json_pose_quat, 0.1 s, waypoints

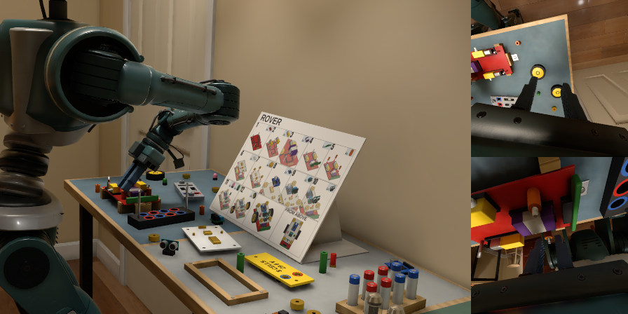R 226 131 67, -61 0 -79, 1 -100 0, 19. L 281 418 223, 0 0 -100, 39 92 0, 41. Base. Camera -273 -1329 471, 48 85 -20, 87 -48 5
{"right": {"position": [0.226, 0.131, 0.067], "rotation": [0.000, -0.946, -0.004, 0.325], "gripper": 0.019}, "left": {"position": [0.281, 0.418, 0.223], "rotation": [0.002, 0.200, 0.980, -0.002], "gripper": 0.041}, "base": [0.000, 0.000, 0.000]}

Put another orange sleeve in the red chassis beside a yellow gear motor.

{"right": {"position": [0.226, 0.131, 0.085], "rotation": [0.001, -0.945, -0.004, 0.328]}, "left": {"position": [0.280, 0.418, 0.224], "rotation": [0.001, 0.207, 0.978, -0.001]}}
